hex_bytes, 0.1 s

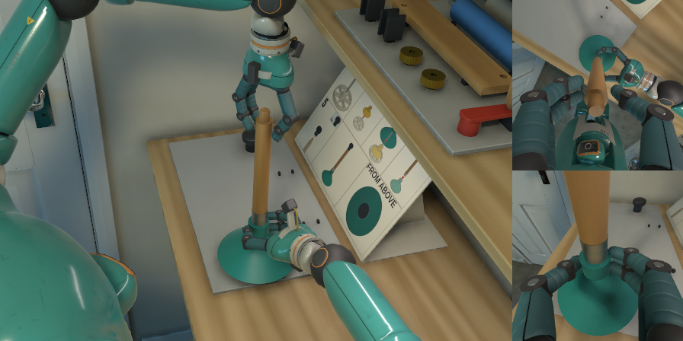R 39 844 871, -46 41 79, 87 0 50, 31, tips 0 -27 145, 12 21 146, -12 20 146. L 37 618 876, 0 100 0, 74 0 -67, 35, tips 0 26 145, 12 -26 147, -12 -25 146. Base. Camera 944, 2 63 77, 100 -3 0

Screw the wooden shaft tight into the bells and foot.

800800800800800800DF480080080080080080080080080080580380D800800800D3F8007F380080085A80080084D800800800800
